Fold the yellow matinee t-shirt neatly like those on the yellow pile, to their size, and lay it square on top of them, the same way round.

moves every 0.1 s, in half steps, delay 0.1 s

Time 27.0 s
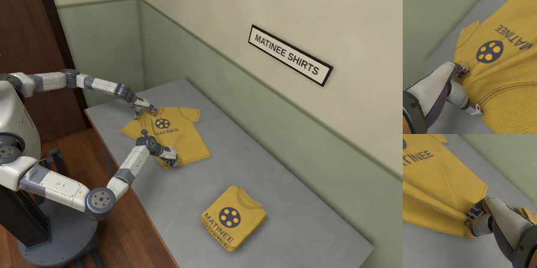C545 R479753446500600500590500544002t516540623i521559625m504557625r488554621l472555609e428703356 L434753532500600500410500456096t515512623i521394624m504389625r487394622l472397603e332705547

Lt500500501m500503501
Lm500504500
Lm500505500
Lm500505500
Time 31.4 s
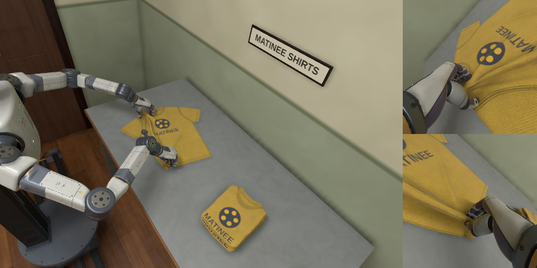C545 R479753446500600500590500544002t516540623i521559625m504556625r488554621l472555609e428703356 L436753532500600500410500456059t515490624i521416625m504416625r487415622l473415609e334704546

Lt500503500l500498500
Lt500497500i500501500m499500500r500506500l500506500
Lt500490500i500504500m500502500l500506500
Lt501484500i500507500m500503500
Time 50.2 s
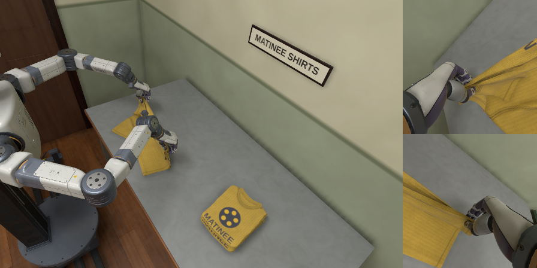C545 R480728445491599496589510544002t516540623i521559625m504556625r488552621l473554609e434677358 L437728533492600496410491457004t517460622i521441625m504442624r487444622l472443609e339679550

R546548523498500502500 L544548523
R546548523498500502500 L544548523498498504500e540514475
R542544521500500504500 L542544521
R538542519500500504500 L540542519498500502500
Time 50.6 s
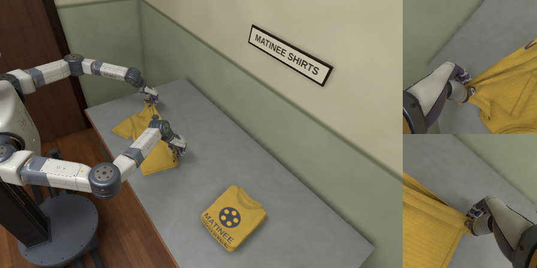C545 R489738450488599494589513544002t516540623i521559625m504555625r488552621l473554609e435681368 L446738538488599494411487456004t517460622i521441625m504442624r487444622l472443609e348683545

R536540517498500504500 L536540519498500504500
R534536517 L534536519
R530532516498500502500 L530532516500500502500
R526528512498500504500 L526528514500500504500
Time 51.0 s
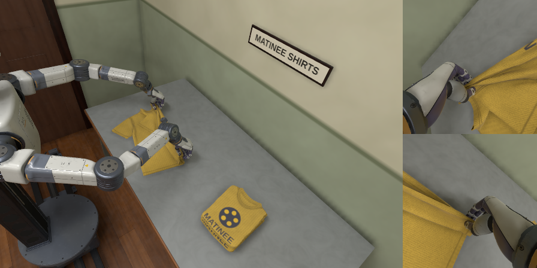C545 R496746453485599493588517544002t516540623i521559625m504555625r488552621l473554609e434685378 L453746542486599493411484457004t517460622i521441625m504442624r487444622l472443609e355686538

R526520512498500504500 L524522512498500504500
R524516512 L524516510498500504500
R520512510498500502500 L522512510
R516510508498500504500 L518508506500500504500
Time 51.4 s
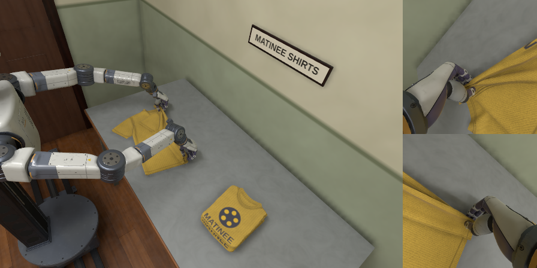C545 R501750456482598491588520544002t516540623i521558625m504555625r488552621l473554609e433687388 L458750544482598491412480457004t517460622i521441625m504442624r487444622l472443609e362688531

L508504504
Ri500492498 L502500502500500500500
hold
hold
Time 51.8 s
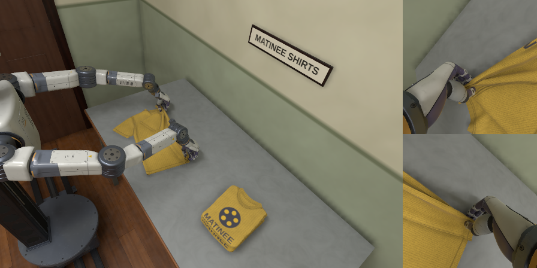C545 R502750456481598491588521543002t516540623i521558625m504555625r488552621l473554609e432687391 L459750544481598491412479457004t517460622i521441625m504442624r487444622l472443609e364688528

Rr500499500
Rl500499500
R502500500500500498500t500509497i500493498m500497499r499500500l499500500 L502500500500500498500
R504500502502500494500t500503499i500497499m500500499r500504500l499504500 L504498502502500494500
R506500504504500492500t499495501i500501500m500504500r500509500l500507500 L506498502504500492500t500494499i500505499l500499500
R506500502504500492500m500503500r500507500l500507500 L506500502504500492500t499501500i500501500m500499500r500496500l500495500
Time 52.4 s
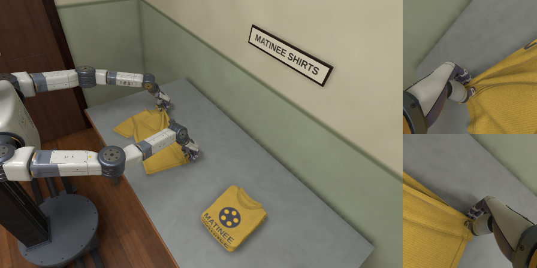C545 R502750456484598492588518544003t516539624i521558626m504556625r487553621l472555609e432688390 L459750545484598492412482457004t517460622i521441625m504442624r487444622l472443609e363688530

R504500502504500492500t499490501i500505500m500508500r500508500l501508500 L506500502504500492500t499508502i500497501m500496501r500493500l500493500
R506500502504500490500t500495500i500502500m500502500r500502500l500504500 L504500504504500490500m500497501l500494500
R506500504504500490500t500493500i500506500m500506500r500507500l500507500 L504500504504500490500t499512501i500493500m500494500r500493500l500492500
R506498504506500492500t500499500i500502500m500501500r500502500l500503500 L506500502504500492500t499504500i500498500m500498500r500498500l500497500
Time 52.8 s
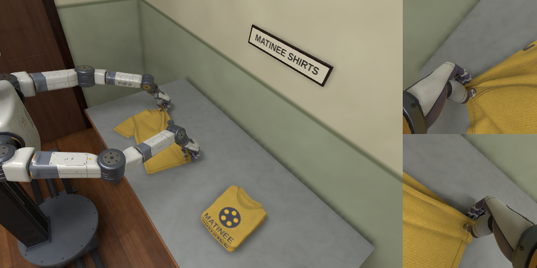C545 R504750457490599495589511544016t515531624i521562626m504562625r488561621l472563609e433688387 L461750545490599495411489456014t516467624i521438626m504438625r487438622l472437609e361689532

R506498504506500492500t500494500i500506500m500507500r500507500l500507500 L506500502504500492500t500507500i500494500m500494500r500494500l500493500
R506498502504500492500t500499500i500502500m500502500r500502500l500502500e502494486 L506500502504500492500t500502500i500498500m500497500r500497500l501498500
R504500502504500492500t500493500i500507500m500507500r500507500l500507500 L506500502504500492500t500506500i500493500m500493500r500493500l501493500e494498508
R504498504504500490500t500499500i500501500m500501500r500502500l500501500 L506498502504500490500t500502500i500498500m500498500r500498500l500498500
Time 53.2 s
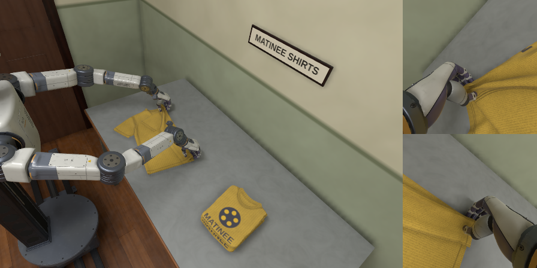C545 R505750458496600498590504544025t515527624i521567626m504567625r487567621l472569609e433688384 L462750546496600498410496456026t515474624i521433625m504433625r487432622l472430609e360689533

R506500502504500490500t500493500i500507500m500507500r500507500l500507500 L506498502504500490500t500507500i500493500m500494500r500493500l500493500
R506500502504500492500t500498500i500501500m500501500r500501500l500501500 L504500504504500492500t500502500i500498500m500498500r500498500l500498500
R506498502504500492500t500492500i500508500m500508500r500507500l500508500 L504500504504500492500t500507500i500493500m500493500r500493500l500493500
R506498502504500492500t500498500i500501500m500501500r500501500l500501500 L506498504504500492500t500502500i500498500m500498500r500498500l500498500
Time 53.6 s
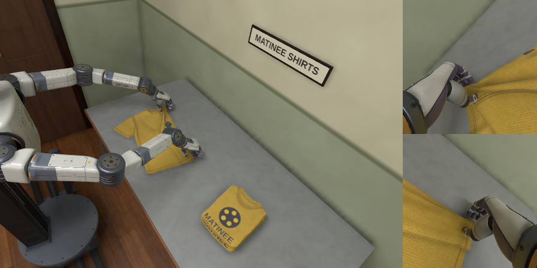C545 R507750459503600501590497544035t515522624i521572626m504572625r487572621l472574609e433688382 L464750547503600501410503456036t515479624i521427626m504428625r487427622l473425609e358690535

R506498504506500492500t500492500i500508500m500508500r500508500l500507500 L506498502504500492500t500507500i500493500m500493500r500493500l500493500
R506500504504500492500t500499500i500501500m500501500r500501500l500501500 L506498502504500490500t500502500i500499500m500498500r500498500l500499500
R506500502504500492500t500492500i500508500m500508500r500508500l500508500 L506500502504500490500t500508500i500493500m500493500r500493500l500495500
R504498502504500490500l501505500 L504500502504500492500l500495500
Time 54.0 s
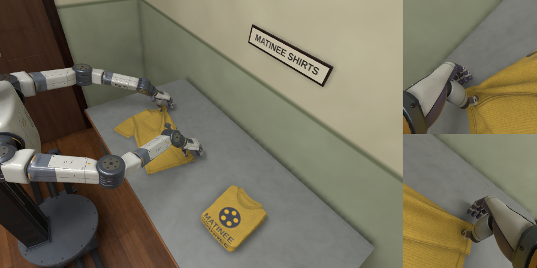C545 R508749459509600504589490544046t515516625i521577626m504578625r487578622l472580609e433689381 L465749547509599504411510456047t515484624i521422626m504422625r487421622l472420609e356690536

R506498502504500490500 L506498502504500492500t500505500
R506498502504500492500l500501500 L506498504504500492500
R504500502504500494500 L504498502502500494500
hold
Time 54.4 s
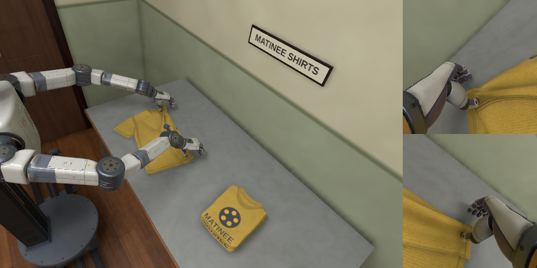C545 R510749460515599507588484544057t514511624i521583626m504583625r487583622l473585609e433690379 L467749548515599507411516457057t515489624i521417626m504417625r487417622l472414609e355691537

hold
hold
R502500500500500498500 L504502502502500498500
R502502502502500496500 L508502504502500496500
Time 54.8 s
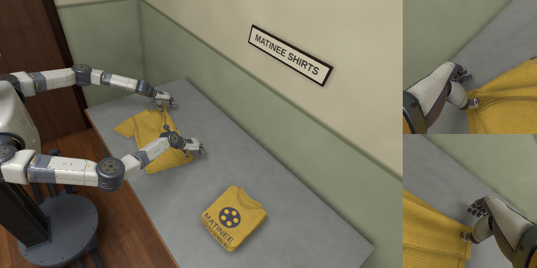C545 R510749460516598508588482544057t515511624i521583626m504583625r487583622l472585609e433690379 L467749548516598508411518457057t515489624i521417626m504417625r487417622l472414609e355691537

R502502502502500496500 L510502504502500494500
R504500502502502496500 L510500504502500494500
R504498502502500494500 L510500506504500494500
R504500502504500494500 L510500506504500494500
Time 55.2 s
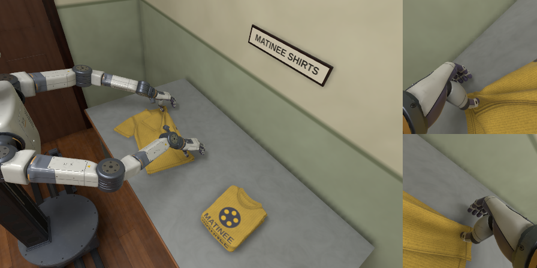C545 R511749461520598509588478543057t515511624i521583626m504583625r487583622l472585609e433691378 L469749549520598510412522457057t515489624i521417626m504417625r487417622l472414609e356692536

R504500500504500494500 L508500504502500494500
R504498502502500494500 L508498504502500494500
R504498502502500494500 L510498506504500494500
R504498502502500494500 L510498506504498494500
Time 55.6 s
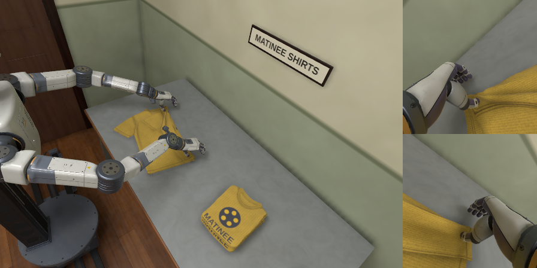C545 R512749461524596511586473543057t515511624i521583626m504583625r487583622l472585609e433692378 L471749550524596512413527458057t515490624i521417626m504417625r487417622l472414609e356693535

R504500500504500496500 L510500504
R504500500504500496500 L510498502502500494500
R504500500502500494500 L510498504
R502498502502500494500 L508500506502500494500
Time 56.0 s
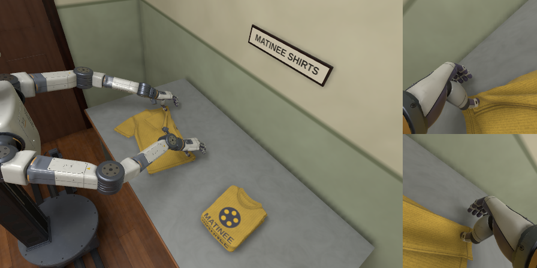C545 R512748461527595514585470542057t515510625i521583626m504583625r487583622l472585609e433693377 L473748551527595513414530458057t515490624i521417626m504417625r487417622l472414609e357694534

R502498504502500494500 L510498506504500494500
R504500502502500494500 L508500504504500494500
R502500502
hold
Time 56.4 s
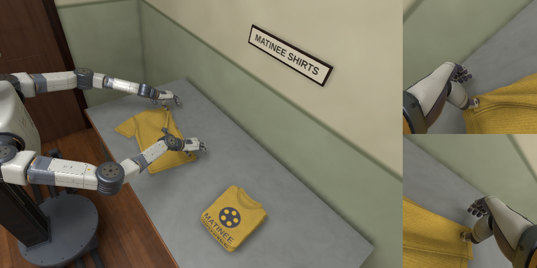C545 R513748462531594515584466542057t515510625i521583626m504583625r487583622l472585609e433694377 L475748552531594515416534459057t515490624i521417626m504417625r487417622l472414609e358695533

hold
hold
R500492500 L502492500
R500482502 L502482500e502484504
R498472502 L500474500498500502500
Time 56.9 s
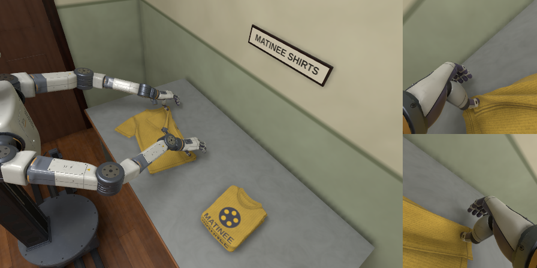C545 R513746462531594515584466542057t515511625i521583626m504583625r487583622l472585609e433693376 L475746552531594515416534459057t515490624i521417626m504417625r487417622l472414609e358694534

R496470504 L498474500
R496470506e504480498 L500474500
R494470510e504476498 L502472500500500502500
R494474512e504484504 L502472502498500504500
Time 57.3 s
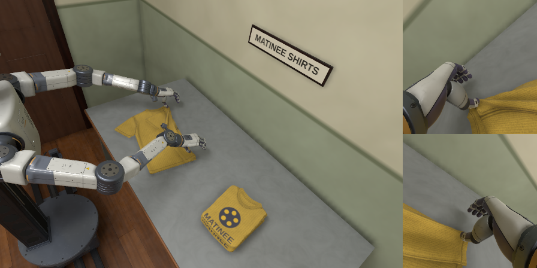C545 R512740463531594515584466542057t515511625i521583626m504583625r487583622l472585609e434689376 L475741552529594514415533458057t515490624i521417626m504417625r487417622l472414609e358690535

R492482514 L500476500
R488488522502496500500 L496482498498500504500
R484492530502492498500 L490486494498500506500
R479498542502490498500 L478486486498500506500
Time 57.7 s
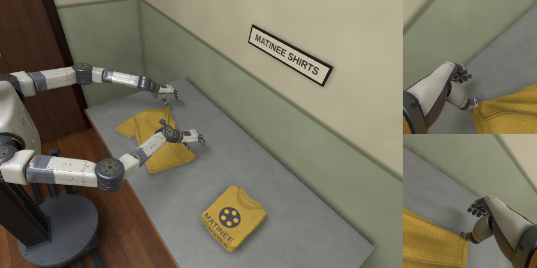C545 R510737467531594516583465543057t515511625i521583626m504583625r487583622l472585609e434688377 L474737552526596513414529458057t515490624i521417626m504417625r487417622l472414609e358688536

R475498556502490498500 L466488477498500506500
R471498568502490498500 L450488469496500506500
R467496578500490496500e493498554 L439490459496500508500e449484539
R465498583500490496500e489500560 L425490451496500508500
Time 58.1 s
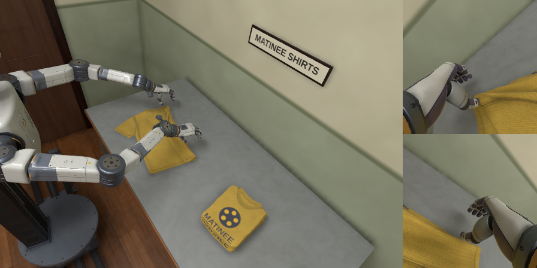C545 R504737481531593519579463549057t515511625i521583626m504583625r487583622l472585609e433689386 L464734545522597511413525457057t515490624i521417626m504417625r487417622l472414609e350686543

R465498583502490498500e487500562 L419492447496500508500
R465500581502488498500e485502564 L411492443496502508500
R469498576502488496500e483500558 L409494439496502508500
R473500566502490496500 L407494437496500508500
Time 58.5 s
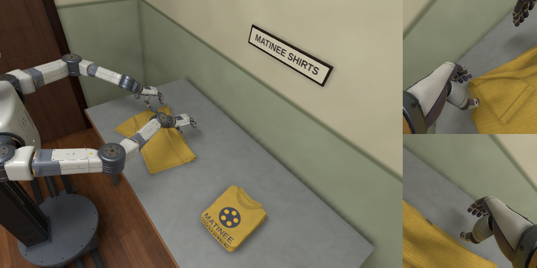C545 R497736498531592523574461555057t515511625i521583626m504583625r487583622l472585609e430689399 L446732534518598509412520457057t515490624i521417626m504417625r487417622l472414609e338683550

R477500554502490498500 L409496439496500510500
R483500536502492498500 L417496443496500510500
R490502524502494498500 L427496447496500510500
R496508514502496500500 L437498455494500508500
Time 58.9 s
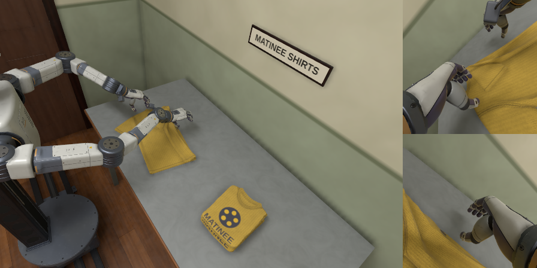C545 R493737507531591526570460559057t515511625i521583626m504583625r487583622l472585609e427690405 L428731522513599507411514456057t515490624i521417626m504417625r487417622l472414609e330683554

R496512510 L447500461494500508500e482492508
R496518508500498500500 L458502469496500508500
R496524506 L466504471498500508500
R498526504 L470506472498500506500
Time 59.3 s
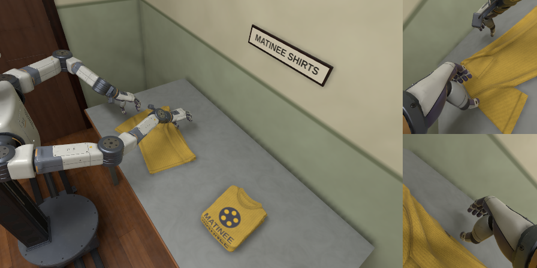C545 R492740509530591527569460560057t515511625i521583626m504583625r487583622l472585609e426692407 L418731515508600504411509456057t515490624i521417626m504417625r487417622l472414609e327682555

R498526504 L474508474496500506500
R498524504 L478508476496502506500
R498524502500498500500 L482508476498502506500
R500522502 L484510478498500506500
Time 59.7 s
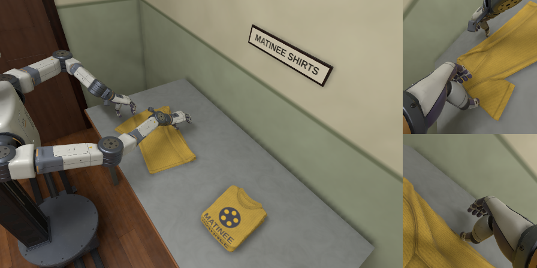C545 R492745510530591527569460560057t515511625i521583626m504583625r487583622l472585609e424695409 L413733509504600502410505456057t515490624i521417626m504417625r487417622l472414609e327683555

R502518500 L488510480
R504510502500500498500 L490510482498500504500
R508502504502500496500 L492510484498500504500
R508498506 L494510488498500504500
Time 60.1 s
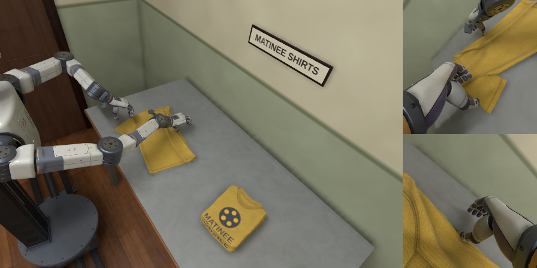C545 R493748510531591527568458560057t515511625i521583626m504583625r487583622l472585609e423696411 L411735505501600501410501456057t515490624i521417626m504417625r487417622l472414609e329684554

R510500504502500498500 L496508490
R510498504504500496500 L498504494
R510500504
R510500504502500496500
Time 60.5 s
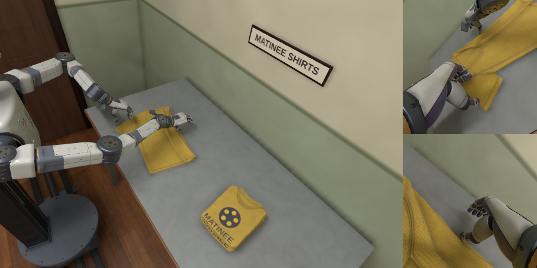C545 R495747511533590529567456559057t515511625i521583626m504583625r487583622l472585609e422697413 L411736504500600500410500456057t515490624i521417626m504417625r487417622l472414609e330685554

R510500504502500496500
R510500504504500496500
R510498506
R510498504502500498500
